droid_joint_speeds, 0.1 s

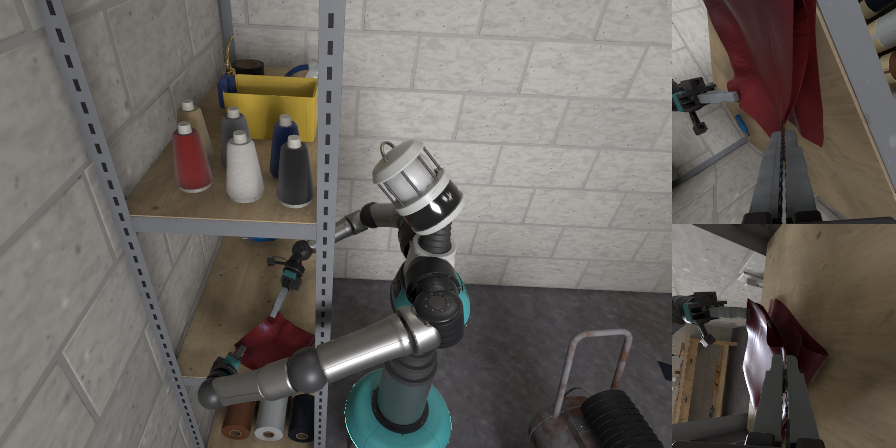R joints 26 54 -49 92 -60 39 1, 426 -108 45, 32 83 -46, 1 -49 -87, 3. L joints 75 20 -127 37 7 67 131, 499 37 48, -6 -87 -49, 37 44 -82, 2. Torso joints 118. Camera 246 769 1079, 0 -80 -61, -100 -3 4

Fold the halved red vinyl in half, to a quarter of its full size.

[0.28, -0.17, -0.19, -0.38, -0.06, 0.34, 0.34, 1.00, -0.09, -0.31, 0.06, -0.49, -0.37, 0.13, 0.51, 1.00, 0.002]
